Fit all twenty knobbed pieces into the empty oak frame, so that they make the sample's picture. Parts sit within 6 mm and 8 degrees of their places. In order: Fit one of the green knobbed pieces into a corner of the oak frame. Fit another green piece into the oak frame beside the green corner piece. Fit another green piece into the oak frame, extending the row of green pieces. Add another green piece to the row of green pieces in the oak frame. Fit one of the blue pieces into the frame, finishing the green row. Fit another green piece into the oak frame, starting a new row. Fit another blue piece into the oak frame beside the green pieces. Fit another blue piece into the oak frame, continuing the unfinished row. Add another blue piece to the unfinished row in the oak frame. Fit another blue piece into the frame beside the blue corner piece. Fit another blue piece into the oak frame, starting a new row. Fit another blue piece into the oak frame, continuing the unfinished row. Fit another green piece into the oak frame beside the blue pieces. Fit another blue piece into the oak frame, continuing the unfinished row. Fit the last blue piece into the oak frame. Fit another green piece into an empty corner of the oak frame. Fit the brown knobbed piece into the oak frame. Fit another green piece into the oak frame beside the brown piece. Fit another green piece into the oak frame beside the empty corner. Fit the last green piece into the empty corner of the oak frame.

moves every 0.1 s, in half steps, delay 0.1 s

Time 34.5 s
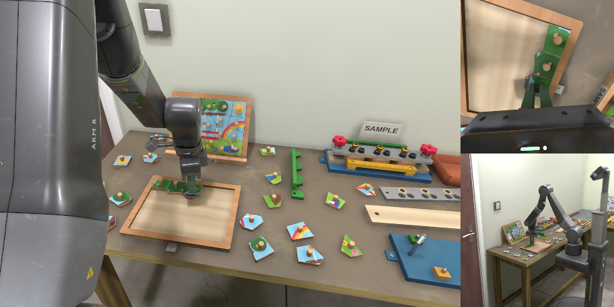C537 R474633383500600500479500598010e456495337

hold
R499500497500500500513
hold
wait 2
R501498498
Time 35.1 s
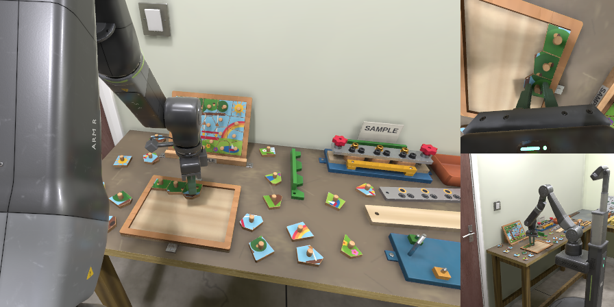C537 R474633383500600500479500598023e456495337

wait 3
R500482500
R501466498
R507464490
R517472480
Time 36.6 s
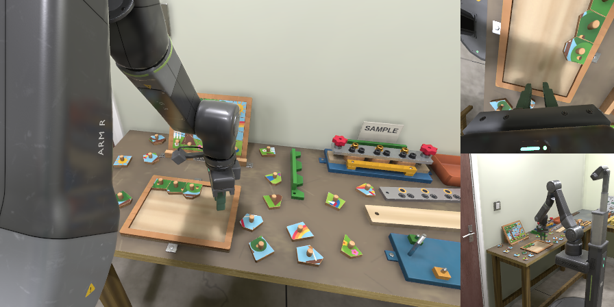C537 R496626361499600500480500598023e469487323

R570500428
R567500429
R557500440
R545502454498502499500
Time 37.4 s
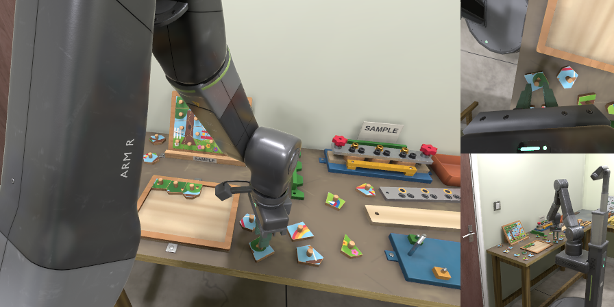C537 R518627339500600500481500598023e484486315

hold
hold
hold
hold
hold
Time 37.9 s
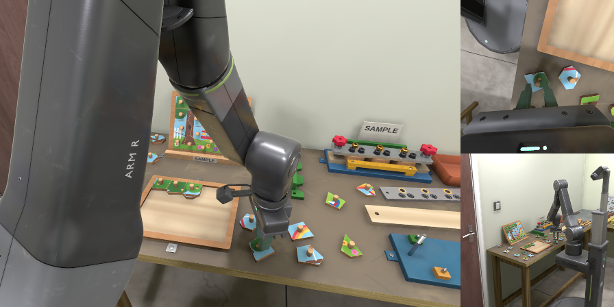C537 R519629339500600500481500598023e485487316

R496498498
R496498500
hold
R498500499
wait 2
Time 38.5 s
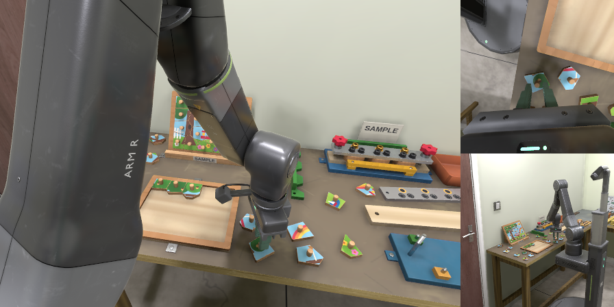C537 R518629339500600500481500598023e484487316

R498512499
R498524499
R500526500
R501522498
R499512497
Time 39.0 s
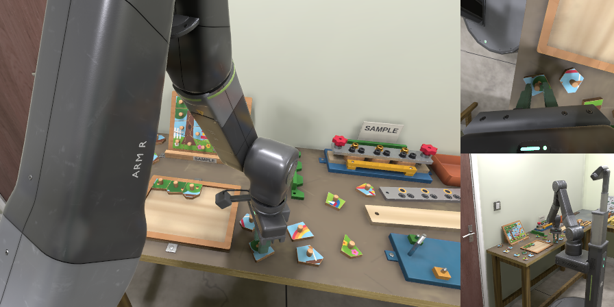C537 R518633339500600500481500598023e486489320

hold
R498498499
R498498499500500500477
hold
hold
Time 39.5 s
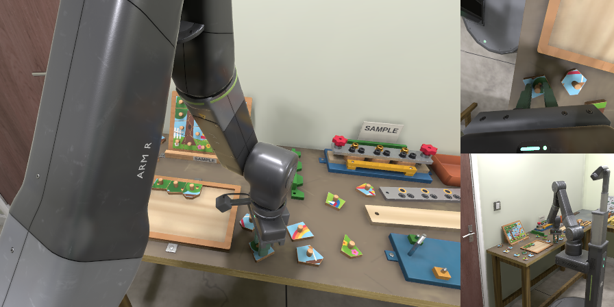C537 R518635339500600500481500598023e487491321

hold
hold
hold
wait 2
R498480499
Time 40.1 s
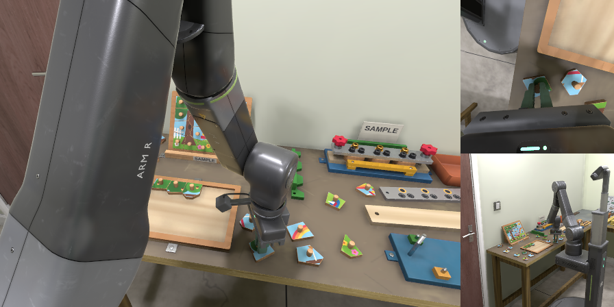C537 R518635339500600500481500598010e487491321

R497460501501498498500
R492452507503490499500
R483456518500480500500
R470468539500472500500
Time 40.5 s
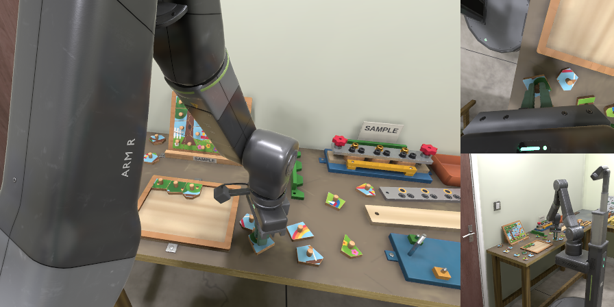C537 R517627340500600501476500597010e483486316

R456484558500470500500
R446496571500468500500
R441500577499468502500
R439498581502468501500
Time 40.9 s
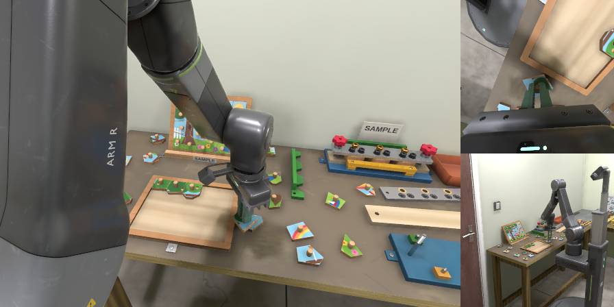C537 R508624353500600500454501589010e476485318

R440498579502468501500
R440498579502468501500
R441500577500468500500
R448504568500470500500
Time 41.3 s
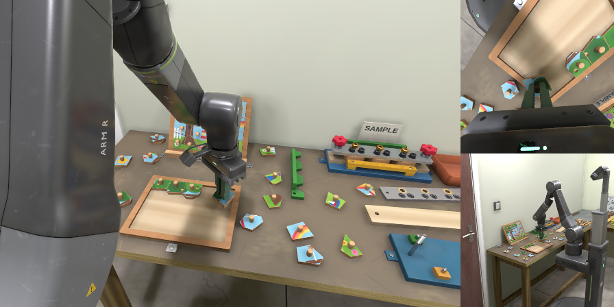C537 R495624371500600500434500575010e468488325

R459508553502470501500
R476514533502468501500
R487520516502470501500
R495520504500478500500
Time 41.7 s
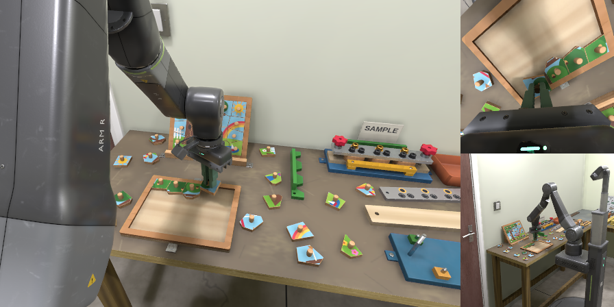C537 R487626381500600500418500558010e463492332

R500512500500486500500
R501504498
hold
R499500497
hold
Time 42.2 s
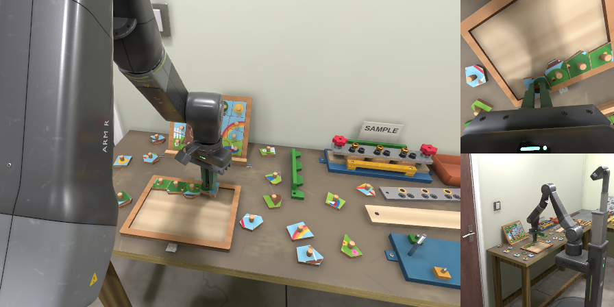C537 R487629382500600500414500550010e463494335

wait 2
R501502498
R501506498
R500510500
R498512499
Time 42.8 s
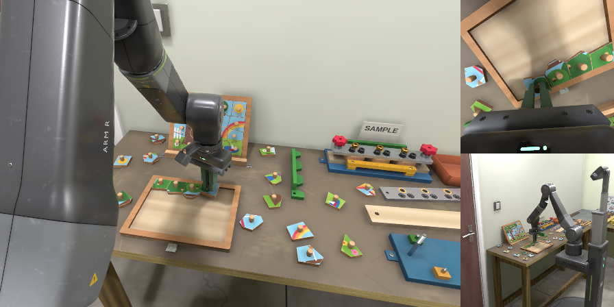C537 R487630381500600500414500550010e464494335

R498512499
R497508501
R497504501
hold
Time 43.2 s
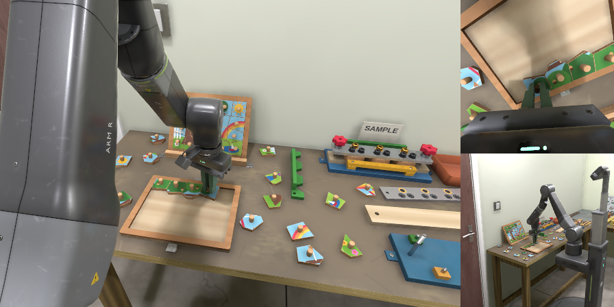C537 R487632382500600500414500551010e464496337

hold
R501500498500500500513
hold
hold
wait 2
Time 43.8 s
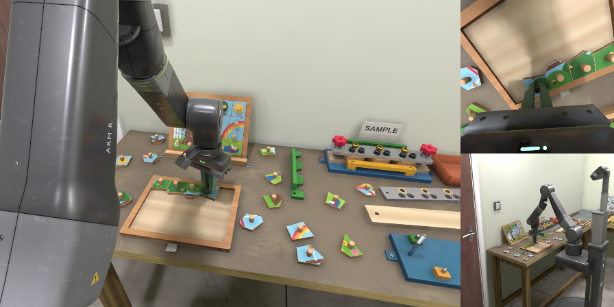C537 R487633382500600500414500551020e464496337

hold
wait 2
R498482499
R496466498
R489462503
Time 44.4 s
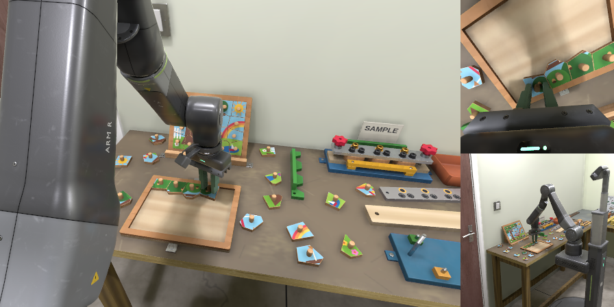C537 R487632382500600500414500551023e464495337

R477470510
R455484521
R435494529
R415500537500498500500
